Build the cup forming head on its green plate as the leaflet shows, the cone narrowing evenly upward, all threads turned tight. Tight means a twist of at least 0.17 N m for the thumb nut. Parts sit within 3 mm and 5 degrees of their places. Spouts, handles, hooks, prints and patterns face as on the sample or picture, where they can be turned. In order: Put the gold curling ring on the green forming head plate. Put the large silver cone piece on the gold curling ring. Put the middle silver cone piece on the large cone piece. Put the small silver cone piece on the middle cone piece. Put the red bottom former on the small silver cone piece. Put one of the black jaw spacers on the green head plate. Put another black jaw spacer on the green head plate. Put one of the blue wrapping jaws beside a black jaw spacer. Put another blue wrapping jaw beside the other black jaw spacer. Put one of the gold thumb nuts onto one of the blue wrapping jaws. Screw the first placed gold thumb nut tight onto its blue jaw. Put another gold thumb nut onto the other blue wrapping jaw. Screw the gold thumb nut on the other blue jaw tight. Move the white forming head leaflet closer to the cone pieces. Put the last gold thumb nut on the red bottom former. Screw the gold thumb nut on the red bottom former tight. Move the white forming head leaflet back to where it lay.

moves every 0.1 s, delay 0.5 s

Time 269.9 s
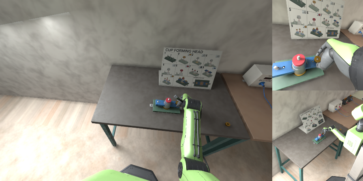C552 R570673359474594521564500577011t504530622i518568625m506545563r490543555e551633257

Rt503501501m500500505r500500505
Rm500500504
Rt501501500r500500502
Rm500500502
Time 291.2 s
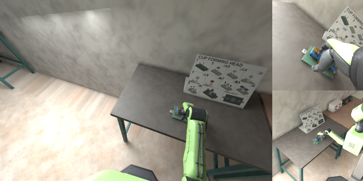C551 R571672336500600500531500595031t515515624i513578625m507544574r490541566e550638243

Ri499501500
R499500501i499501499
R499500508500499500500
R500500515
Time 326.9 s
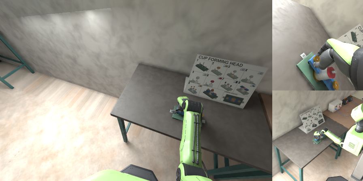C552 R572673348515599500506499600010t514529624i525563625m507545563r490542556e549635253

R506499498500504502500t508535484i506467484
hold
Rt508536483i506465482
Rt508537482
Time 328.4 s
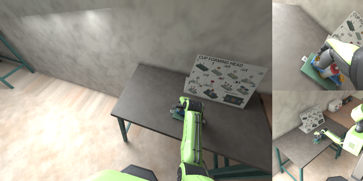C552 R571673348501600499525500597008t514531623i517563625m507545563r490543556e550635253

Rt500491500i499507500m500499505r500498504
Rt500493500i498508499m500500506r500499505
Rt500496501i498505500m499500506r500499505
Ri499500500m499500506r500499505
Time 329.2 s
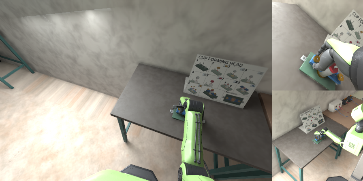C552 R571673347501600499525501597024t515521624i515574625m507544568r490542561e550635253

hold
R500499500500498499500
R499499500500496497500
R499500500499492495500
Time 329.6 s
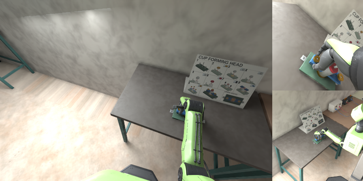C552 R572673347501600499525501597023t515520625i515574625m506544574r490540566e551635253

R498501500499489493500
R498500501499487491500
R498500500499486490500
R498500500499485490500
R497501499500485490500
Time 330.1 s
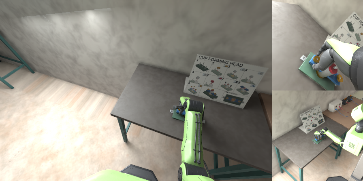C552 R572673347505600499520500598023t515520625i515574625m506544574r490540566e550635253

R497501499501486489500
R498500499502486489500
R498500499502487490500
R498501499502489491500
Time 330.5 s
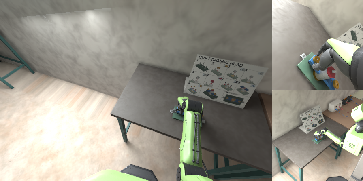C552 R572673347519598500500500600023t515520625i515574625m506544574r490540566e549635253

R499501499501492493500
R500500500501495495500
hold
hold
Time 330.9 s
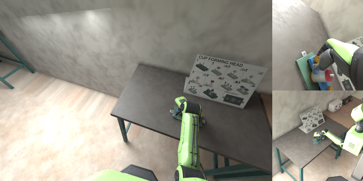C552 R571673347533594507480500598023t515520625i515574625m506544574r490540566e546636250

R499500500500500500500
hold
Rt500505500i500496500
Rt500506500i500495500
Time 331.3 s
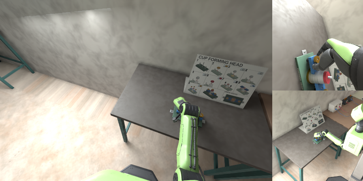C552 R571674347539591511472500596023t515520625i515574625m506544574r490540566e545636249

Rt500506500i500495500
Rt500505500i500495500
Rt500506500i500495500
Rt500507500i500494500
Rt500507499i500499499
Rt500509499i500499499
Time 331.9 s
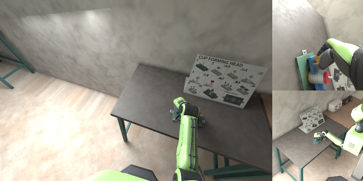C552 R571674347539591511472500596017t515525625i515569625m506544574r490540566e545636249

Rt500510499
Ri500499500
Rt500511499i500499500
Rt501514496i501491498
Rt503530488i504475491m500500497r500500498
Rt506542478i507461482r500500497
Rt507546474i508458478m500500497
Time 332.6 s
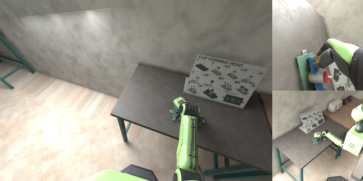C551 R571673347539591511472500596012t515529626i515570626m506544574r490540566e546636249

Rm500500497r500500497
Rt506545475m500500497r500500497
Rm500500497
Rt506544476m500500497r500500497
hold
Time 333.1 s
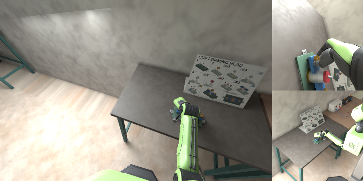C551 R571673347539591511472500596008t515532625i515568625m506544571r490540563e546636249

R499500502500502502500m500500497r500501497
R500500503500504503500
R500500503499506505500m500500497
R500500503498508507500m500501498r500501499
R501500504498511509500
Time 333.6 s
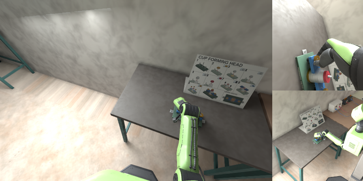C551 R571673347540591511472500596008t515533625i515568625m506544567r490540559e546636249

R502499503499513511500
R502499503500514511500t509545475i508459479r500501499
R502499503500514510500
R502499503500513509500
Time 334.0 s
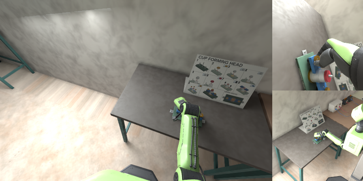C551 R571673347534594507479500598008t513533625i515568625m506544563r490541557e546636251

R502500503500511508500
R502500502500509506500t515545475
R502500502500506504500
Ri507461480
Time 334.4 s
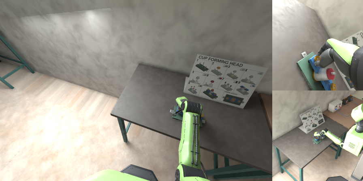C551 R571673347520598501498500600008t510533625i516567625m506545563r490543556e548635253

hold
R502500502500501500500t517545474
hold
Rt518546474i507462481
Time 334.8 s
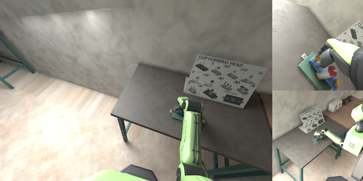C551 R571674347512599499510500599008t508533624i517566624m506545563r490543555e549635253

hold
hold
R502500501500503502500t519546474
R502499501500505503500
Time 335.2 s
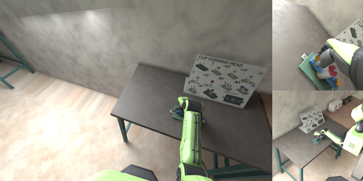C551 R571674347511599499511500599008t508532624i516566624m506545563r490543555e549635253

R503500501501508505500
R503500501502511507500
R503500501502513508500t520547473
R503500501502512508500
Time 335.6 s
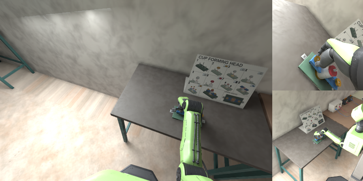C551 R571674347510599499512500599008t509532625i516566624m506545563r490543555e549635253

R503500501501510506500
R503500501501508504500t522547472
hold
hold
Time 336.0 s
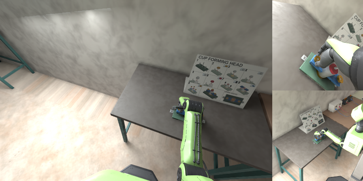C551 R571673348502600500524500597008t508532624i516566624m506545563r490543555e550635253

hold
R503500501501503501500
R503500501501505503500
R503500500502508504500
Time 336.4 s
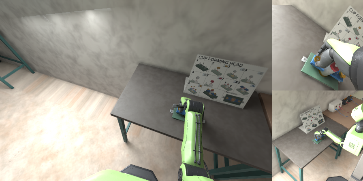C551 R571673348496600501533500594008t507533624i517566624m506545563r490543555e550635253

R503500500502509505500
R503500500503510506500
R504500500503509505500
R504500500502508504500
R503500500501506503500
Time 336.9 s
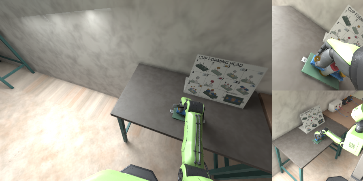C551 R571673348493600502537500593008t507533624i517566625m506545563r490543555e551635252

R503500500501504502500
hold
hold
Rt518536483i503468486
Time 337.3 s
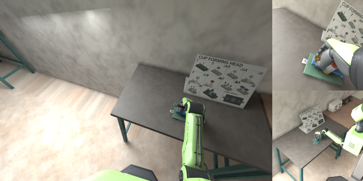C551 R571673347487599507547500588007t506533624i517566625m506545563r490543555e551635251

Rt508513497i500489497
Rt500499500i499501500
Rt501498500i499502500
Rt501497500i499504500
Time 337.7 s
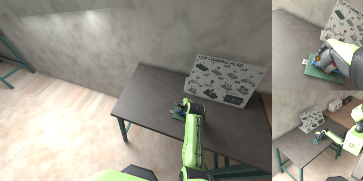C551 R571673347485599508550500587007t505534624i518566625m506545563r490543555e551635250

Rt501497500i500504500
R501500500t506487500i499509500m500499505r500498505
Rt508489500i499506500m500498507r500497506
Rt507494500i498502500m500498508r500497507
Rt504499500i498497500m500500506r500500506
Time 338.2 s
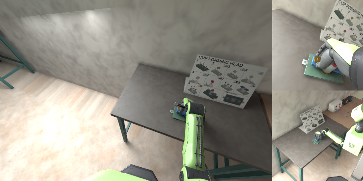C552 R571673347485598509550500586012t505530624i518569625m506545563r490543555e551635250

Rt502501500
Rt502501500m500501502
Rr500500501
Rm500500501
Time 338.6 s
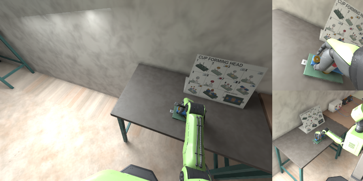C552 R572673347485598509551500586025t512519624i516576625m506543570r490540561e551635250

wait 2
R499498500499498499500
R499496500499495497500
R499492501498492495500
R499490501497490493500
R499489501497488492500
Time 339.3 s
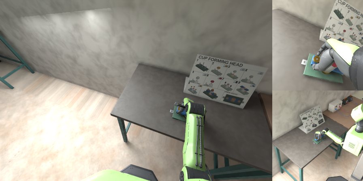C552 R572673347485598509551500586023t515520624i515573625m506543574r490540566e551635250

R498489501497488493500
R498491501497491494500
R499494500498494496500
R500497500499497498500
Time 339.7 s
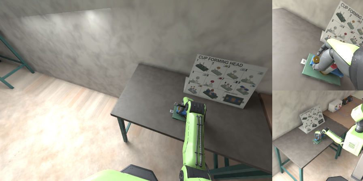C552 R572671347491599505542499591023t515520624i515573625m506543574r490540566e551635252

hold
hold
hold
Rt500499501i500501501m500500501
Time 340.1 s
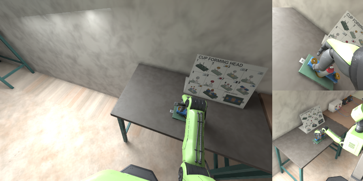C552 R572667347499600500529500596023t515520624i515573625m506543574r490540566e551634254

Rt500492502i501509502m499501512
Rt500481502i503520502m498513534
Rt500473499i507526499m498542546
Rt500476497i506519498m500554537
Ri506512497m502548516
Rm502527502
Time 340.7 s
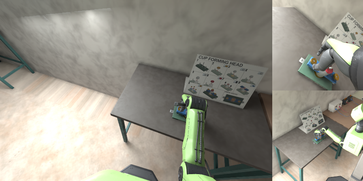C552 R572667347500600500528500596027t515518625i515577626m506543577r490540566e551634254

hold
hold
R500493500t500508502i500492501m500491500
R500483500t500511501i500488500m500488500
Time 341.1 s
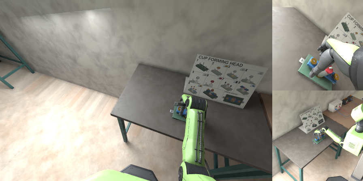C552 R572667347500600500528500596094t515490624i522603625m505595626r490540566e551634254

R500471500t500514501m500488500
R500463500t500511500i500495498m500488500
R500459500t500511500i500492499m500488500
R500460500t500511500i500487500m500488500
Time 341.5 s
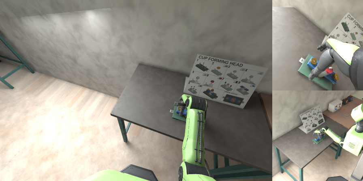C552 R572666347500600500528500596096t515489623i524602626m506604625r490540566e551634254

R499468500t500511500i500487500m500488500
R500477500t500510500i500493500m500495500
R500489500t500502500i500495500m500495500
R500496500t500502500i500496500m500497500
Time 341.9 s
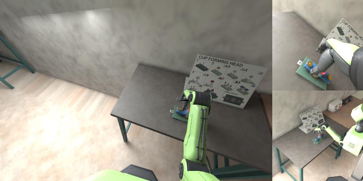C552 R572652347500600500528500596068t515505625i524589625m506587625r490540566e552633258

Rt500502500i500498500m500498500
Rt501517497i499493499m500492498r500500498
Rt500504500i500498500m500498500r500500501
R500496500t500498500i500501500m500501500r500500501e500496501
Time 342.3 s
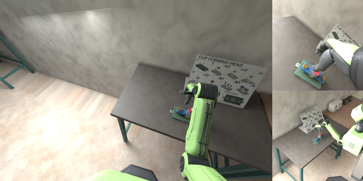C552 R572642347500600500528500596045t515517625i524577625m506577625r490540566e553631262

R500490500e500489501
R500481500e500482501
R500475500e501478502
R500473500e501477503
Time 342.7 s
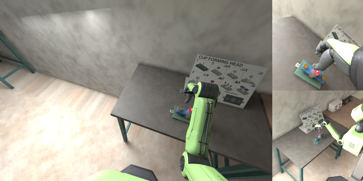C552 R572642347500600500528500596029t515526623i523571625m506570624r490540565e553630262

R500476500e500478502
R500479500e500479500
R500480500e500479500
R500480500e500479500
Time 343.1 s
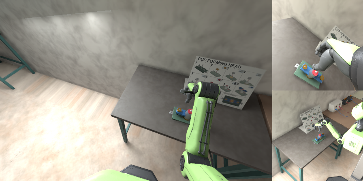C552 R572641347500600500528500596039t515520624i523574625m506574625r490540566e553630263

R500480500e500479500
R500479500e500479500
R500480500e500479500
R500481500e500479499
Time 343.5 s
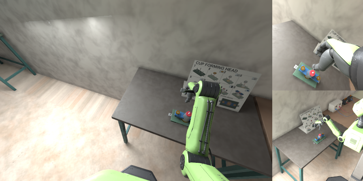C552 R572640347500600500528500596040t515519624i523574625m506574625r490540566e553630263

R500486500e499480497
R500493500
hold
hold
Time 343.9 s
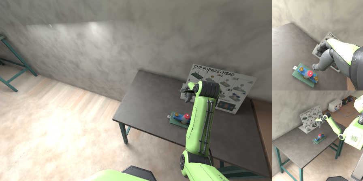C552 R572640347500600500528500596040t515519624i523574625m506574625r490540566e553630263

hold
hold
hold
B500500495
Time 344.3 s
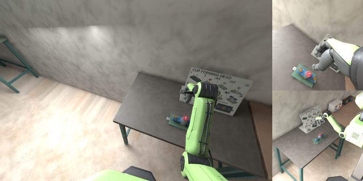C551 R572642347500600500528500596040t515519624i523574625m506574625r490540566e553631262

B500500485
B500500471
R501500499 B500500459
B500500449
B500500440
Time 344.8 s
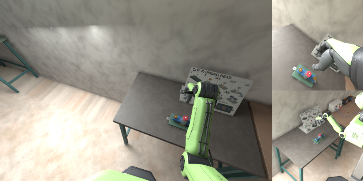C552 R572642347500600500528500596040t515519624i523574625m506574625r490540566e553630262

R500499499500501500500 B500500432
B500500425
R501500499 B500500421
B500500418
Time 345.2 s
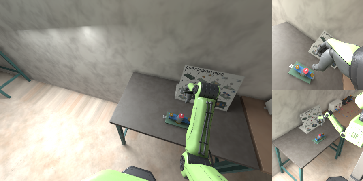C552 R572642347500600500528500596040t515519624i523574625m506574625r490540566e554630261

B500500418
B500500419
B500500422
B500500427
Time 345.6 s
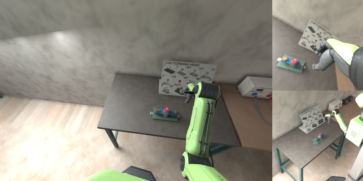C552 R572642347500600500529500596040t515519624i523574625m506574625r490540566e555631260

B500500434
B500500443
B500500452
R499500501 B500500464
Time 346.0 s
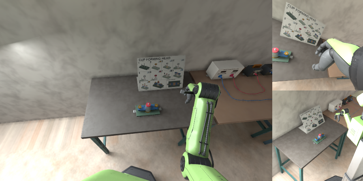C552 R572642347500600500529500596040t515519624i523574625m506574625r490540566e553631262

B500500476
R499499501 B500500488
R499499501500499500500 B503500500
B511500512
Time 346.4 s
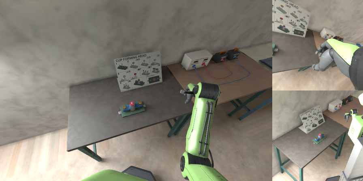C552 R572642347500600500529500596040t515519624i523574625m506574625r490540566e554631261

B522500524
R500502504 B533501535
R500503505 B543502545
B552502553
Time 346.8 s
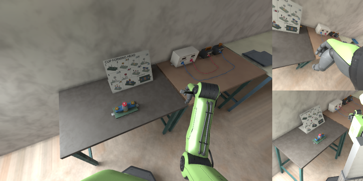C551 R572642347500600500529500596040t515519624i523574625m506574625r490540566e553630263

B559503558
R499500501 B565504564
B569504569
B571504570
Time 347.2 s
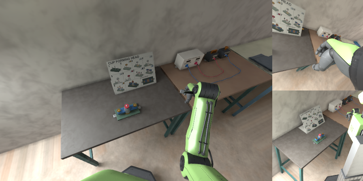C551 R571642348500600501528499596040t515519624i523574625m506574625r490540566e553631267

R499501502 B571505571
B570505571
B567504566
B562504560
